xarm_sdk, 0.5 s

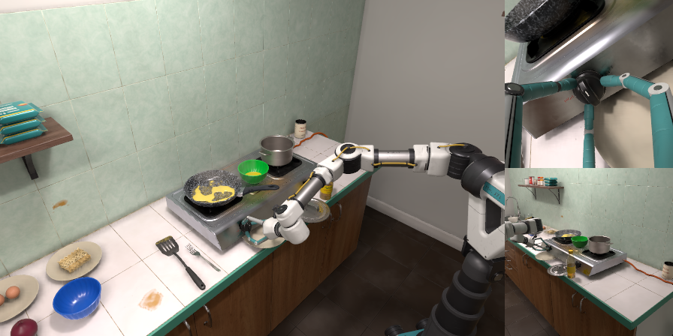R 767 -411 66, 47 -73 -50, -61 14 -78, 38, tips 0 -26 198, 25 11 199, -20 12 199. Base. Camera 949 643 1040, -16 -83 -54, -98 20 -1
arm.set_servo_cartesian([767.4, -411.3, 65.8, -122.9, -22.5, -133.4])
arm.set_gripper_position(185)
arm.move_thumb(0.0, -25.6, 198.5)
arm.move_index(24.6, 11.1, 199.4)
arm.move_middle(-20.3, 12.1, 198.5)
base.move(0.0, 0.0, 0.0)

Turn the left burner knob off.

arm.set_servo_cartesian([767.1, -410.3, 66.3, -122.8, -22.3, -133.2])
arm.set_gripper_position(276)
arm.move_thumb(0.0, -34.7, 199.3)
arm.move_index(30.3, 17.4, 199.6)
arm.move_middle(-29.8, 17.2, 199.3)
base.move(-0.2, -0.1, 0.0)
